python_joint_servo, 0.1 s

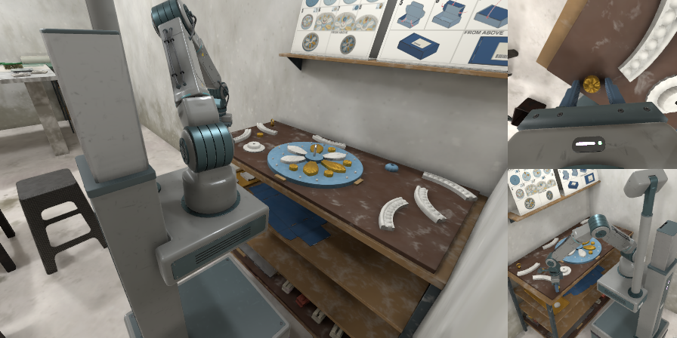R joints -82 39 -35 108 32 43 -18, 338 405 30, 0 0 -100, 74 -67 0, 48. Torso joints 402. Base. Camera -199 -502 458, 55 68 -49, 78 -62 2
arm.servo_j([-1.431, 0.683, -0.608, 1.880, 0.558, 0.751, -0.323])
arm.gripper.move(0.048)
torso.move(0.402)
base.move(0.000, 0.000, 0.000)

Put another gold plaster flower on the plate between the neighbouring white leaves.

arm.servo_j([-1.432, 0.683, -0.609, 1.879, 0.557, 0.754, -0.321])
arm.gripper.move(0.025)
